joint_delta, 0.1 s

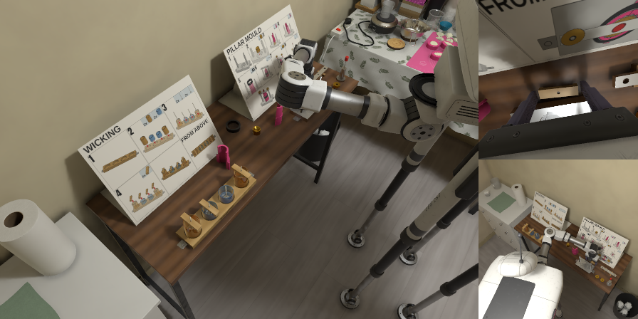R joints -11 98 104 107 86 75 -74, 604 -317 15, 0 0 -100, -35 -94 0, 83. Torso joints 631. Base. Camera 528 782 961, 18 -58 -79, -96 -30 0

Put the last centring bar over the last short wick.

R500500500500500500500460 B500500500
